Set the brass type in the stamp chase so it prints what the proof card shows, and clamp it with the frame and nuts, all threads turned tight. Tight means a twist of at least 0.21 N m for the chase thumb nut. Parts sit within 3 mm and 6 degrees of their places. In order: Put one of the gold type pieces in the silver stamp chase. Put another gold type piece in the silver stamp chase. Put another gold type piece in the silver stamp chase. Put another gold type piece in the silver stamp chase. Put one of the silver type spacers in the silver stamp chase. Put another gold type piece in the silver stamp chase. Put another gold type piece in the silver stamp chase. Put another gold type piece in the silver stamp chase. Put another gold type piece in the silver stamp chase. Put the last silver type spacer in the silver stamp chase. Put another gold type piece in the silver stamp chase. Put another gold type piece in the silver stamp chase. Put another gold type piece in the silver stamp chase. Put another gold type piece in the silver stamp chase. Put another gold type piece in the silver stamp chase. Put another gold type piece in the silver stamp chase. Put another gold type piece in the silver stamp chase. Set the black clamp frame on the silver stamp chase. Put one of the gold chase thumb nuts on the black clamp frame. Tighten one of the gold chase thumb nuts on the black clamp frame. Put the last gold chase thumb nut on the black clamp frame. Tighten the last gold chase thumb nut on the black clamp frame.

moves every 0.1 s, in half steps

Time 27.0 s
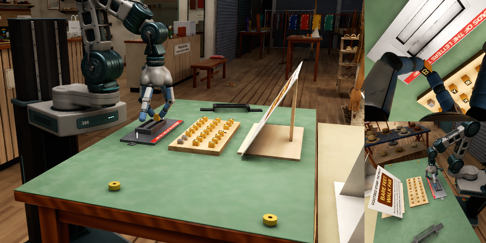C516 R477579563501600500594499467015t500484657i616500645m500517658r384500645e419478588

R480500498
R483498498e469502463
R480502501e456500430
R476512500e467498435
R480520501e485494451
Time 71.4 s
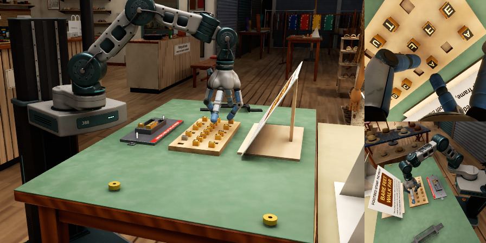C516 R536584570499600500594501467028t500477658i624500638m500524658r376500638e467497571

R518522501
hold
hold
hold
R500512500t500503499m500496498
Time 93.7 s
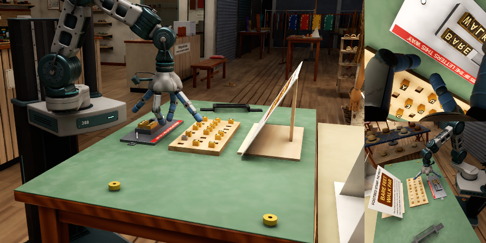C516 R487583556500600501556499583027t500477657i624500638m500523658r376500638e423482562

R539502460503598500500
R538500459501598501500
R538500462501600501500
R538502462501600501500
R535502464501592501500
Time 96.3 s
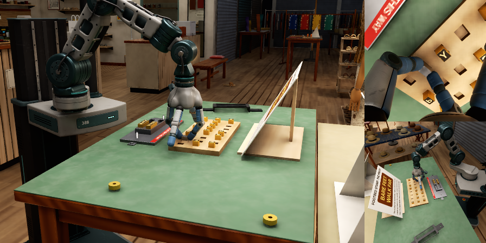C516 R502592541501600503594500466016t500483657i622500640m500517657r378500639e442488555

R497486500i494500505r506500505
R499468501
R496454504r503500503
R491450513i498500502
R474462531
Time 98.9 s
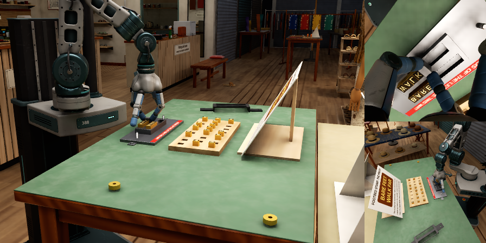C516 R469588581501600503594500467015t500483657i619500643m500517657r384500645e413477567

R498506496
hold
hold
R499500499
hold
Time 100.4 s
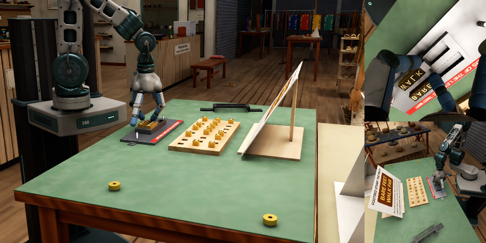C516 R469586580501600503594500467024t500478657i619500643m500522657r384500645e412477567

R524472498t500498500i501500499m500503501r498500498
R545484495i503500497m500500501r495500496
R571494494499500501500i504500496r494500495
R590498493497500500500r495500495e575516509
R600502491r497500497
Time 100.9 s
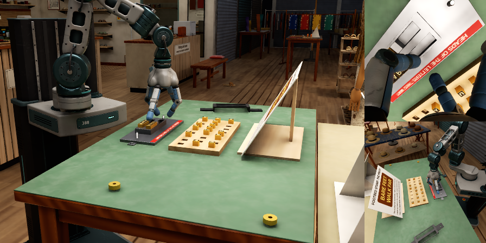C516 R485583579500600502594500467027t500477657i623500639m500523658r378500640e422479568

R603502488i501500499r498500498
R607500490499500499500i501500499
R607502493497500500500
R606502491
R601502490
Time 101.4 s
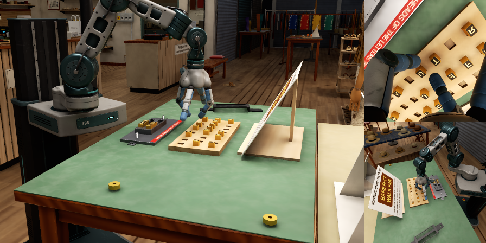C516 R513583576499600501594501467027t500477657i624500638m500523658r376500638e446486571

R587502491497500497500
R571504494
R547514497
R524522498
R510516498
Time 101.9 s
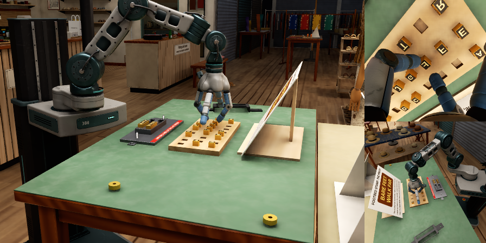C516 R526587574500600500594500467027t500477657i624500638m500523658r376500638e460492572

hold
R500500500
hold
hold
R497510500t500502499i499500501m500496498r501500501
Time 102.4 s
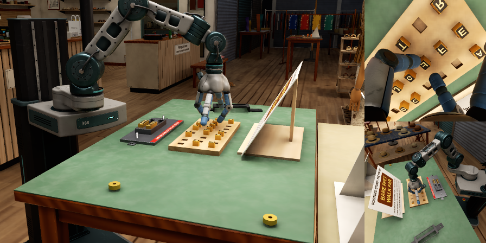C516 R527587574500600500594500467027t500477657i624500638m500523658r376500638e460493572

R496522502i497500503r504500503
R497524500i499500500m500497499r501500500
R499520501i499500501r502500502
R500512500t500503501i502500498m500498501r497500498
Rm500497501
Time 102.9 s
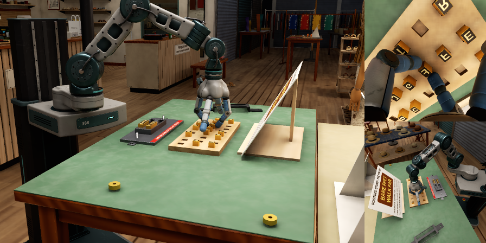C516 R526592574500600500594500467020t500480657i623500639m500519657r377500639e462494572

R500500500t500503501m500497501
Rt500505500m500496500
Rt500505500m500495500
Rt500502499m500498499
Ri498500502m500496498r502500502
R500498500i497500503r503500503
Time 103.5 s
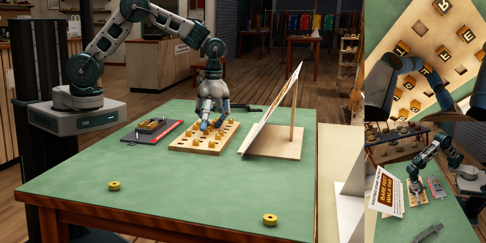C516 R526592574500600500594500467015t500483658i624500638m500517658r376500638e462494572

R500484500i496500503
R497466500t500502499i497500503r503500502
R494452500500490500500
R487448502499476501500i496500503r502500502
R473462503499450501500i498500502r504500503
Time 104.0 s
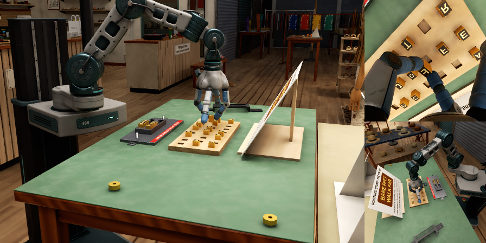C516 R525584574500600500596500472015t500482658i620500642m500516658r380500642e458491572

R459482503500426500500
R448494504500406500500i498500501
R444496505500398500500i500500499
R442496507499394501500
R442498507499392501500i499500501
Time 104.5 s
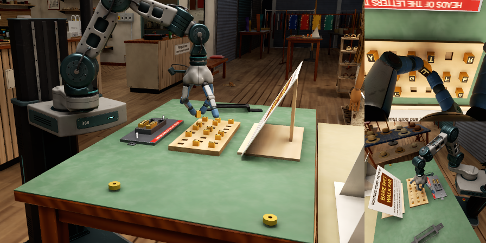C516 R512580576501600500584499555015t500482658i617500643m500516658r384500645e445485571

R442498507500392503500
R441498505500394503500
R441498505499394501500
R442498507500394500500
R442496507499394501500
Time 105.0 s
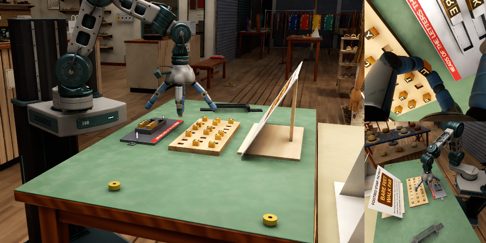C516 R496580578501600500501500600015t500482658i616500645m500516658r384500645e432482569

R441496505499392501500
R442498507499392501500
R444498505501396501500
R449498505500406503500
R456500503499418501500
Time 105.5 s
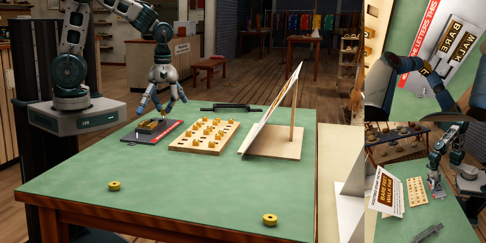C516 R483579579501600500424500565015t500482658i616500645m500516658r384500645e419479568

R470512503500444500500
R483522501501468501500
R492518500
hold
R500500500500500500500
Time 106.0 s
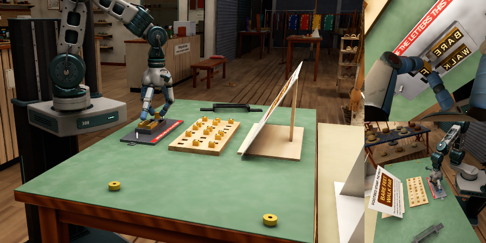C516 R477583580500600500406500534015t500482658i616500645m500516658r384500645e417479568

R500500500
hold
R499504501
R497512500
R497518500
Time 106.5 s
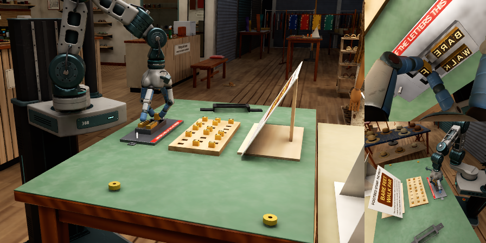C516 R477584580500600500406500533015t500482658i616500645m500516658r384500645e418479568

R497518500
R500514500
R500512500
R500510497
R498506496
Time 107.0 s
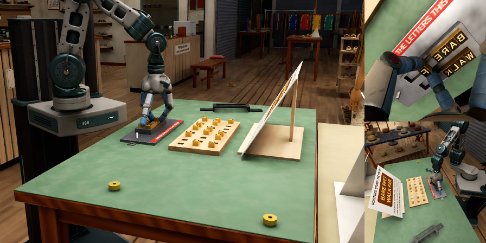C516 R477588580500600500406500534015t500482658i616500645m500516658r384500645e420479568

R498500496
hold
R499500499
hold
hold
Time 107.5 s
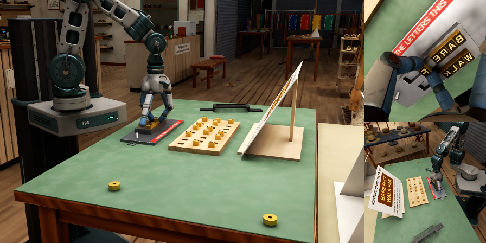C516 R476588579500600500406500534015t500482658i616500645m500516658r384500645e420479568

R500502500
hold
R499502499
R499502499m500498499
Rt500501500m500499500
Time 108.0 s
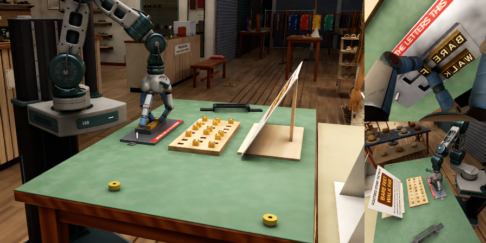C516 R476588579500600500406500534015t500482658i616500645m500516657r384500645e420479568

Rt500499500m500502500
Rt500497500m500504500
hold
hold
R500496500t500497500i501500499m500507502r499500499
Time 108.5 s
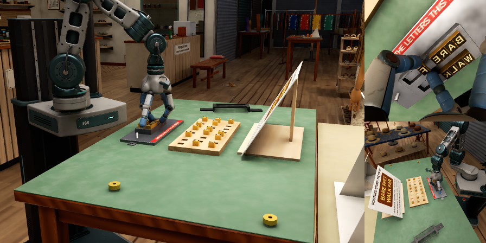C516 R476588579500600500406500534019t500479658i616500645m500516656r384500645e420479568

R501484499499502499500i504500496m500509502r496500497
R504470496499508499500i506500495m500509502r494500495
R514472485500526500500i506500495m500505501r494500495
R524482471501548501500i505500496m500500499r495500496
R538494456500572500500m500498499
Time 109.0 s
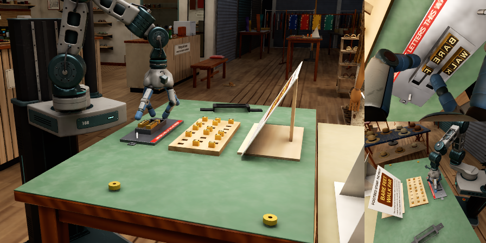C516 R480583574500600500417500556029t500477658i623500639m500524658r377500639e419479567

R546498444500588500500e531514487
R550500440500596500500m500499500
R550500437500600500500
R551502438499602499500
R551502438499602499500
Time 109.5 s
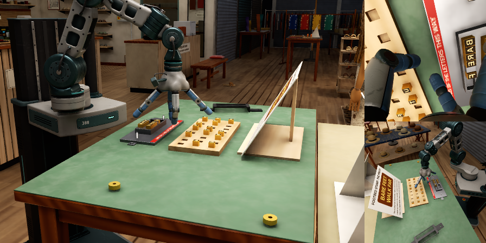C516 R493583558499600500493500600028t500477658i624500638m500523657r376500638e429482563

R550500437499602499500
R552500437500602497500
R552500437500600497500
R550500437500600500500
R551500438500602500500
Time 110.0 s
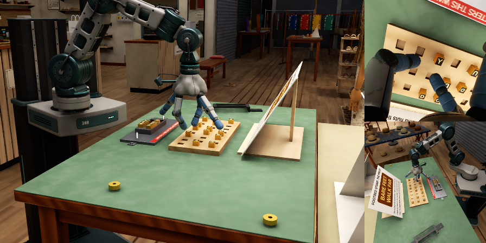C516 R506583542499600500576500565028t500477658i624500638m500523657r376500638e442487558

R551502438499602499500
R551502438499600499500
R550500440499598499500e544532475
R543502447499588499500
R533504455499572499500
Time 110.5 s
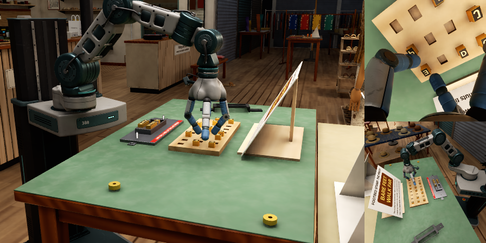C516 R518583527499600500600501490028t500477658i624500638m500523657r376500638e454495552

R524514471500546497500
R515522484500526497500
R504518493
R501506499500502500500
R500500500500500500500
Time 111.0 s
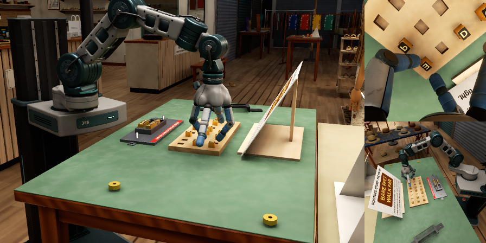C516 R521587523500600500594500467028t500477658i624500638m500523657r376500638e458498550

hold
hold
R501510501t500503499m500497499
R503522500i498500502r502500502
R503524500i499500500r501500500
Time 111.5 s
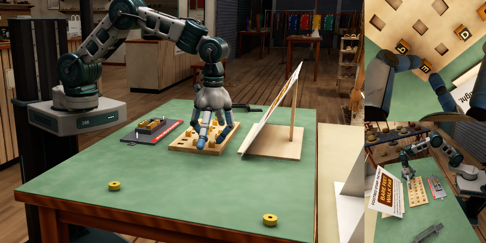C516 R522590523500600500594500467023t500479657i623500639m500521657r377500639e459499549

R501520499t500502499i498500501m500498499r502500501
R500512500t500504501i501500499m500497501r499500499
Rt500504501
Rt500504501m500497501
Rt500506499m500496500
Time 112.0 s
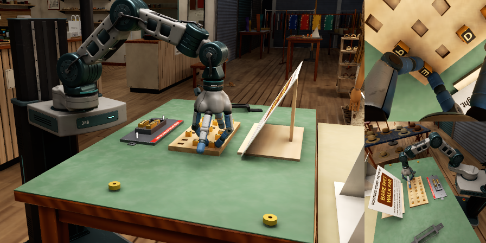C516 R522592523500600500594500467016t500483658i624500638m500518658r376500638e460500549

Rt500501500m500497500
Rt500503498i498500502m500496498r502500502
Ri496500504r504500504
R500498500m500497498
R500482500t500502499
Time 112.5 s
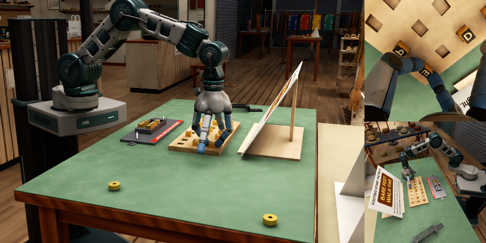C516 R522591523500600500594500467015t500484657i621500641m500518658r380500641e460500549

R499464501500498500500
R495450506500490500500
R489448515500478500500
R477464531500452500500
R464484548499428501500
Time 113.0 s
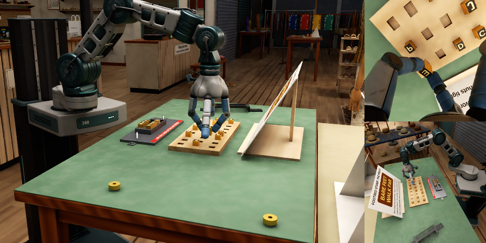C516 R518581528500600500600500492015t500484657i620500642m500518658r380500642e455494552

R455494561499408501500
R449496570500398500500
R448496572501392501500
R446498570500392503500
R448498572500392503500
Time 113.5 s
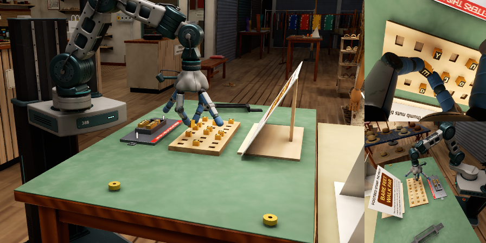C516 R505580546500600499565500576015t500484657i620500642m500518658r380500642e441486559

R447498573501392501500
R448496572501392501500
R446498570499392501500
R448498572499392501500
R447498573501392501500
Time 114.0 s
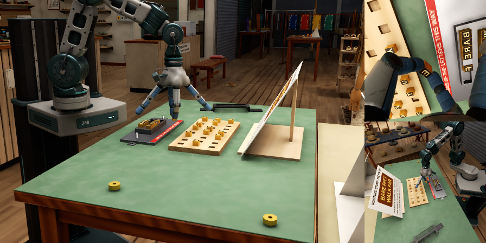C516 R491580565501600499471501596015t500484657i620500642m500518658r380500642e428481565

R448498572501392501500
R448498569500394503500
R453498563500404503500
R463500553501420501500
R475512534500446500500
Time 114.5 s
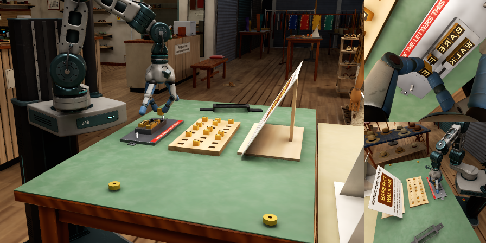C516 R479580581500600500409501541015t500484657i620500642m500518658r380500642e419478568

R485522519500470500500
R492518509501488501500
R497506503
hold
hold
hold
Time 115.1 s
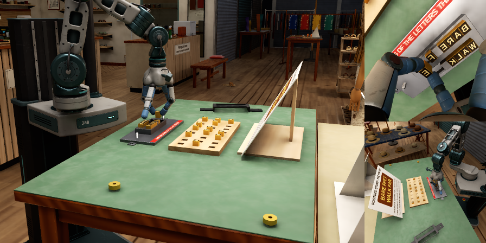C516 R478583583500600500406500533015t500484657i620500642m500518658r380500642e419478569

R501508499500502500500
R501514499500504500500
R501516499500504500500
R501514499
R499514499
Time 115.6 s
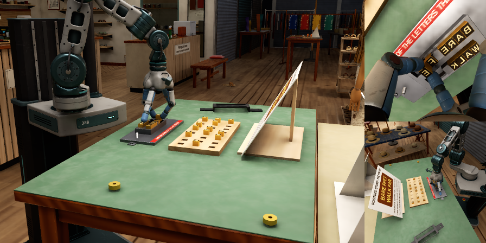C516 R478586583500600500406500535015t500484657i620500642m500518658r380500642e421479569

R499514499e504506498
R500508497e501506499
R498502496e497502500
Re497500500
hold
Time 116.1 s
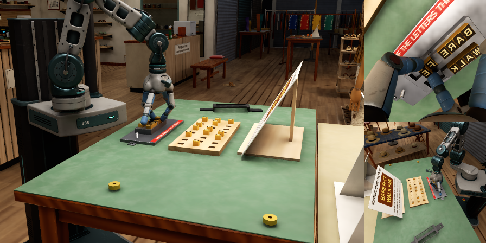C516 R478588582500600500406500535015t500484657i620500642m500518658r380500642e421480569

hold
R500504497
R500508497
R499508499
Rt500501500
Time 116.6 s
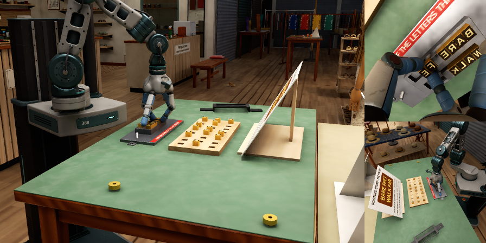C516 R478589582500600500406500535015t500484657i620500642m500518657r380500642e422480569

Rm500499500
Rt500499500m500502500
Rt500497499m500504500
hold
Rt500498500
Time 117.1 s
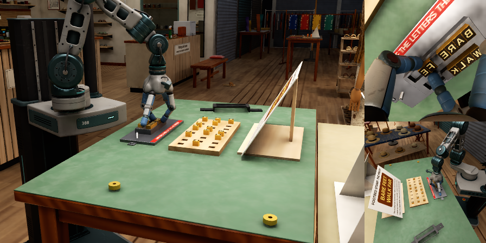C516 R478589582500600500406500535020t500481657i620500642m500520657r380500642e422480569

R500498500t500496500i501500499m500505501r499500499
R503484500i502500498m500505501r498500498
R507470501t500497500i503500497m500503501r497500497
R523472505i503500497r497500497
R543482509m500499500
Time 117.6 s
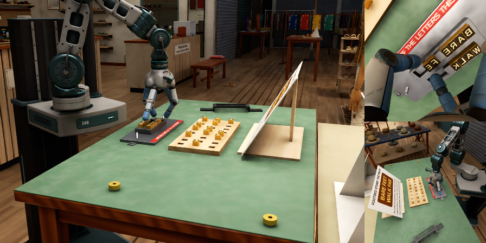C516 R481584582500600500406500535028t500477657i623500639m500524658r377500639e421479569

R567492515
R583496519i501500499r499500499
R596500520
R600500521499498499500
R601500522
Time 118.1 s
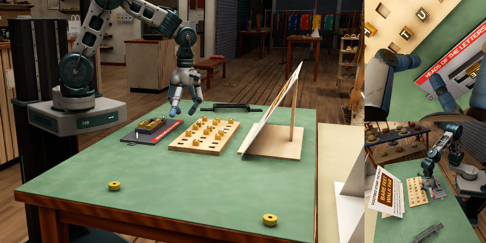C516 R504583587500600500406500534027t500477657i624500638m500523658r376500639e440484573

R601498522
R600498521
R597500521500498500500
R583502519e564538518
R566504514
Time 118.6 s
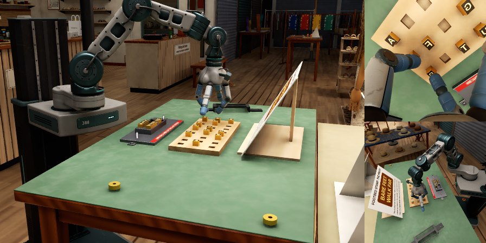C516 R529583593499600500406499533027t500477657i624500638m500523658r376500639e461493580

R540512507500500497500
R523522505
R509518502
hold
hold
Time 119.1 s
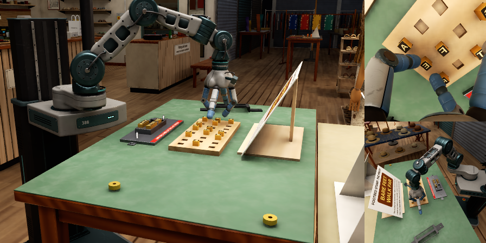C516 R533586593500600500406500533027t500477657i624500638m500523658r376500639e467497581

hold
hold
R499510499t500502499m500496498
R497520500i498500502r502500502
R497524500t500501500i499500500m500497499r500500499
R499520501i498500501r501500501
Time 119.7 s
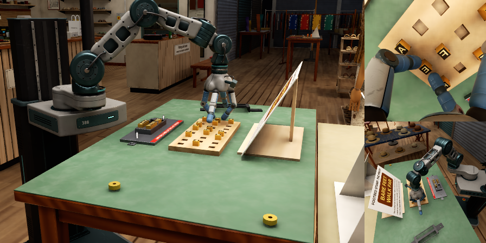C516 R533590593500600500406500533023t500479657i623500639m500520656r377500639e467498581

R500512500i498500502r502500502
Rt500501500i497500503m500499500
Rt500499500i502500498m500501501r498500498
Rt500504500m500497501
hold
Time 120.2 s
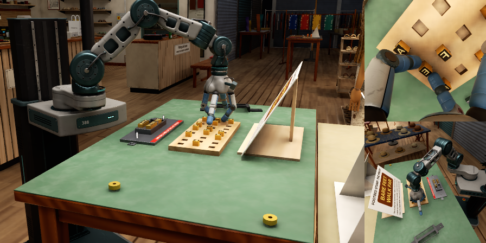C516 R533591593500600500406500533020t500480657i623500639m500519657r376500639e467498581

Rm500496500r499500499
Rt500504500m500495500
Rt500504500m500499500
Rt500501499m500497498r501500501
R499498499i498500501r503500503
R499484499i497500502m500496498r504500503
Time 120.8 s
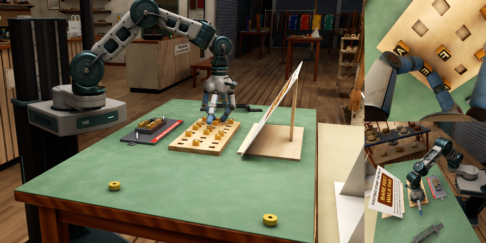C516 R533591593500600500406500533016t500482657i623500639m500517657r378500640e467498581

R497466500t500502500i496500503m500496499
R492452500t500503499i496500504r502500502
R483450498i498500502m500497499r504500503
R459464495i496500503
R436480490i498500501
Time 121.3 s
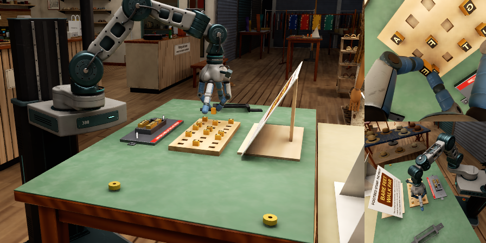C516 R527581593500600500406500533015t500483657i618500644m500517658r383500644e461493580

R412490487
R399494486i499500501m500496498r501500501
R392498485
R389498485
R390498486
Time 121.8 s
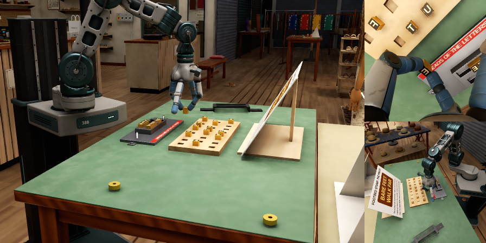C516 R499580589501600500406501533015t500483657i616500645m500517658r384500645e439483574

R393496486
R407498486
R426502489
R452512494
R473522497
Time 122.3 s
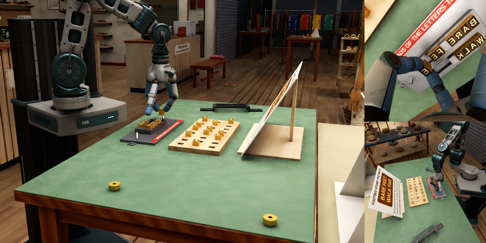C516 R481580586501600500406501533015t500483657i616500645m500517658r384500645e420479570

R490518499
hold
hold
hold
R500510500
R497520500
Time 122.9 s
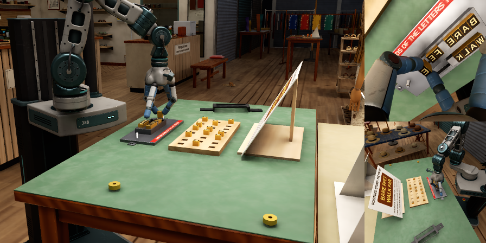C516 R479583586500600500406500533015t500483657i616500645m500517658r384500645e421479570

R497524500
R499518499
R498510496
hold
R500500497
